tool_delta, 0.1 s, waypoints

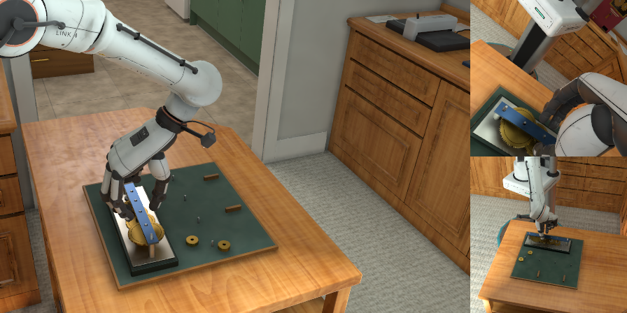R -154 691 883, 3 100 7, -92 6 -38, 35, tips 21 38 177, 34 94 178, 9 95 178, -14 57 93, -30 57 83. Base. Camera 792, 4 53 85, 100 -7 0

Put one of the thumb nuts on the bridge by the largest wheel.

R502490463498501486503t500500499i500502500m500502500r500500500l500499501 B500500500
